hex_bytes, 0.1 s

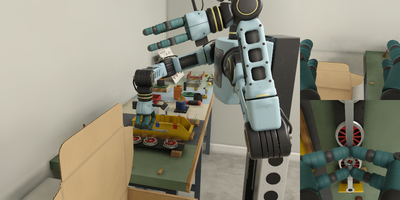R -23 428 1006, 0 100 0, -30 0 -95, 0, tips 19 -8 108, 19 8 108, -19 8 108, -19 -8 108. L 14 41 682, -94 29 17, 19 4 98, 112, tips 19 66 131, 19 -66 131, -19 -66 131, -19 66 131. Base. Camera 1366, 0 28 96, 100 1 0

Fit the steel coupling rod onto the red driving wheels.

80D8018587EC8017E3FFF800800800800800800800800800800800800800800800800800800000800800800800800800800800800800800800800800800
